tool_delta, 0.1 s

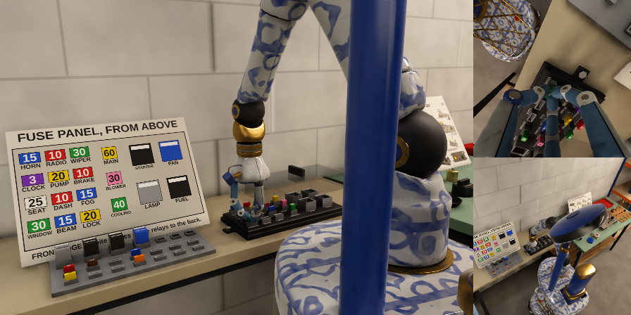R 25 329 813, 0 100 0, -47 0 88, 1, tips 0 -11 146, 5 4 145, -6 4 144. Base. Camera 376, -1 22 97, 100 3 0

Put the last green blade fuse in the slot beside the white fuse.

R499500503500500500501t500517491i484490488m515491490 B500500500
